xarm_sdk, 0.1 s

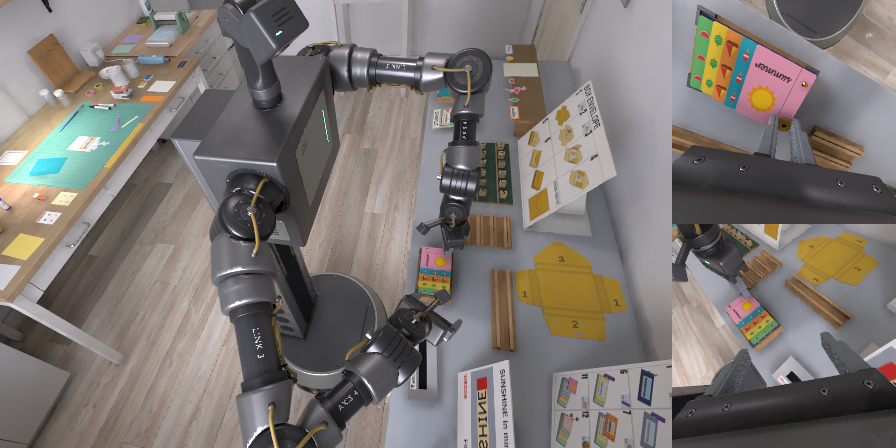R 442 -207 168, 34 62 -71, 87 -49 -1, 98. L 460 37 71, 0 0 -100, -24 97 0, 17. Base. Camera 397 -610 1018, -24 57 -79, 96 24 -12
right.set_servo_cartesian([441.7, -206.8, 168.4, -179.5, -45.2, 60.6])
right.set_gripper_position(758)
left.set_servo_cartesian([459.8, 37.4, 71.4, -179.8, 0.1, -166.1])
left.set_gripper_position(130)
base.move(0.0, 0.0, 0.0)

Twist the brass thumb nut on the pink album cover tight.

right.set_servo_cartesian([442.3, -206.4, 168.0, -179.5, -45.1, 60.6])
left.set_servo_cartesian([459.9, 37.5, 70.3, -179.8, 0.1, -169.6])
left.set_gripper_position(239)
